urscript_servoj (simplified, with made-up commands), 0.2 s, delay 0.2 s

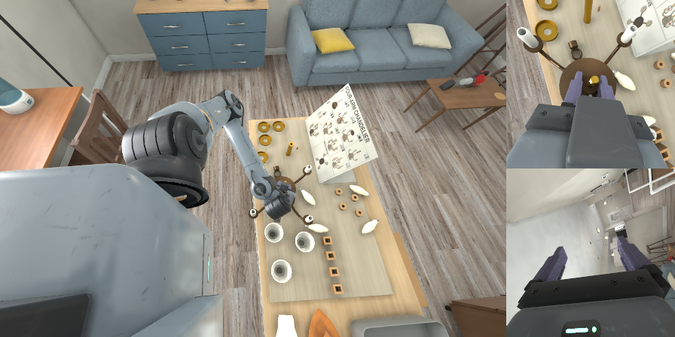R joints -20 139 -18 126 57 -50 27, 579 -395 1482, 98 -5 18, 18 24 -95, 94. L joints 18 58 -76 120 11 -99 124, 323 346 958, 30 60 -74, 89 -45 0, 31. Torso joints 610. Base. Head 85 63. Camera 165 62 1723, 4 44 -89, 100 -9 0
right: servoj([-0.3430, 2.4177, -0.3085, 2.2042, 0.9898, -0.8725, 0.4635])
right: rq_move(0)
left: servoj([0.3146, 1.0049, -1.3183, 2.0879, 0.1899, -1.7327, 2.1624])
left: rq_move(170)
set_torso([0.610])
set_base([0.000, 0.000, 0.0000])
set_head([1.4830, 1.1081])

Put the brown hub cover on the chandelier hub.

left: servoj([0.3387, 0.9390, -1.3978, 1.9346, 0.1678, -1.6403, 2.2397])
left: rq_move(255)
set_base([0.000, 0.000, 0.0001])
set_head([1.4814, 1.1082])
